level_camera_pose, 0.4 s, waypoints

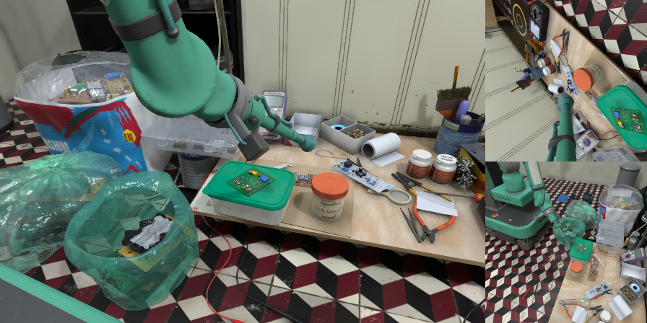R 105 296 500, 61 60 51, -58 78 -22, 40. Camera 621, -3 55 83, 100 5 0
R526574375561560551442578478040

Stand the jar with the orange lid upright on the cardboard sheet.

done
